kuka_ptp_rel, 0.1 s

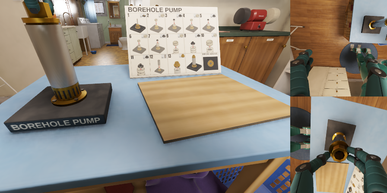R joints 131 13 -80 55 107 -93 55, 497 148 236, 0 0 -100, 97 25 0, 40, tips 0 -29 146, 12 28 147, -12 28 146. L joints 34 138 0 68 -47 116 -96, 342 508 493, 0 0 -100, 0 -100 0, 126, tips 0 75 145, 12 -74 147, -12 -74 147. Torso joints 414. Base. Head -8 31. Camera 189 -12 207, 85 -11 -52, -13 -99 0

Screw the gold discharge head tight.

R: PTP_REL {A1 -0.63, A2 -0.18, A3 1.37, A4 -0.20, A5 -1.36, A6 -0.80, A7 -12.66}
